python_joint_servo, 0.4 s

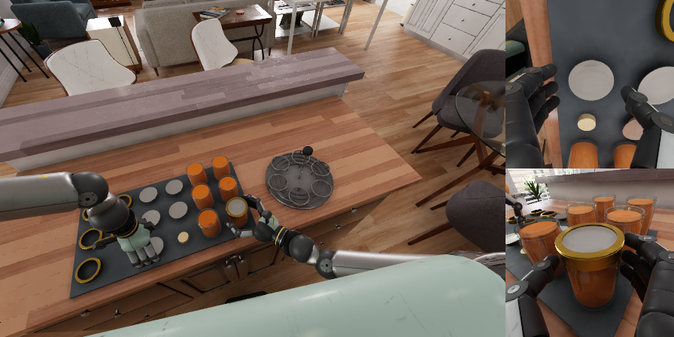R joints 7 46 -73 107 28 6 119, 431 -25 78, 70 70 -14, 71 -70 0, 78, tips 0 -48 145, 23 47 147, 0 48 147, -23 48 146. L joints 91 52 -126 120 -59 -17 -17, 386 269 56, 0 1 -100, 99 17 0, 78, tips 0 49 145, 23 -47 147, 0 -47 147, -23 -47 147. Torso joints 926. Base. Camera 126 -14 734, 58 -12 -80, -19 -98 0
right.servo_j([0.124, 0.797, -1.279, 1.864, 0.480, 0.098, 2.072])
right.gripper.move(0.078)
right.move_thumb(0.000, -0.048, 0.145)
right.move_index(0.023, 0.047, 0.147)
right.move_middle(0.000, 0.048, 0.147)
right.move_ring(-0.023, 0.048, 0.146)
left.servo_j([1.581, 0.906, -2.194, 2.088, -1.027, -0.288, -0.301])
left.gripper.move(0.078)
left.move_thumb(0.000, 0.049, 0.145)
left.move_index(0.023, -0.047, 0.147)
left.move_middle(0.000, -0.047, 0.147)
left.move_ring(-0.023, -0.047, 0.147)
torso.move(0.926)
base.move(0.000, 0.000, 0.000)

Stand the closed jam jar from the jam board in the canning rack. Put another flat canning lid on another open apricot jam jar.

right.gripper.move(0.079)
right.move_thumb(0.000, -0.050, 0.145)
right.move_middle(0.000, 0.047, 0.147)
left.servo_j([1.552, 0.893, -2.196, 2.055, -1.002, -0.298, -0.321])
left.gripper.move(0.074)
left.move_thumb(0.000, 0.047, 0.145)
left.move_index(0.023, -0.047, 0.146)
left.move_middle(0.000, -0.046, 0.147)
left.move_ring(-0.023, -0.046, 0.147)
